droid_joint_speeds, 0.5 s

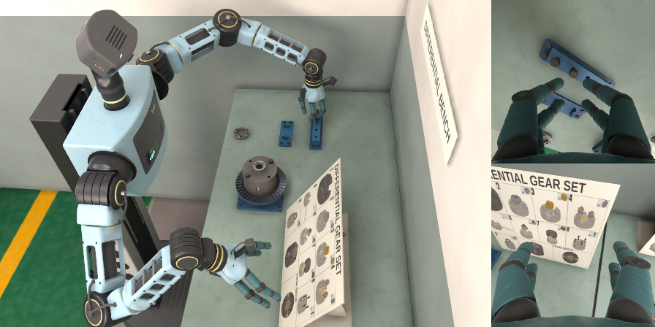R joints 1 44 25 133 -121 90 -86, 469 -339 260, 69 19 -70, 27 -96 0, 112, tips 18 -66 131, 19 65 131, -19 65 132, -19 -66 131. L joints 98 53 -120 70 -76 71 -44, 542 398 88, -1 -1 -100, 53 -85 0, 26, tips 18 21 131, 19 -21 131, -19 -21 131, -19 21 131. Torso joints 726. Base. Camera 576 -836 1223, -16 64 -75, 99 14 -8

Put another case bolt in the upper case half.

[0.00, 0.00, 0.00, 0.00, 0.00, 0.00, 0.00, 0.00, 0.000, 0.000, 0.000, 0.000, 0.000, 0.000, 0.000, 0.000, 0.000, 0.000, 0.000, 0.000, -0.01, -0.01, 0.00, -0.01, 0.00, 0.00, 0.00, 0.77, 0.000, 0.000, 0.000, 0.000, 0.000, 0.000, 0.000, 0.000, 0.000, 0.000, 0.000, 0.000, 0.000, 0.000, 0.000, 0.000]
